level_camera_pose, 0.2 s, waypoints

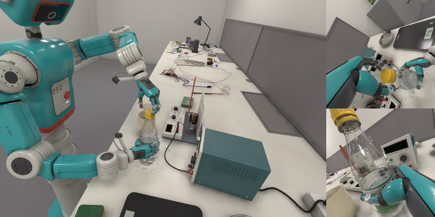R -18 398 438, 20 17 97, 98 -9 -19, 52, tips 16 0 82, 16 63 82, 5 61 83, -6 62 80, -19 69 67. L -25 265 431, 0 100 0, -82 0 57, 40, tips 10 -5 82, 15 -55 83, 4 -55 83, -7 -27 43, -14 -25 40. Camera 493, 4 52 86, 100 -8 0
R496600360520517597598491481052t500500500i500500500m500500500r500500500l500500500 L494566358500600500418500557040t500500500i500500500m500500500r500500500l500500500

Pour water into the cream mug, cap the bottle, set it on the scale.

R496601360520517596598492481036t493546486i498473498m499484497r500494500 L494568358500600500418500557024t501482498i500508500m500508499l500500499
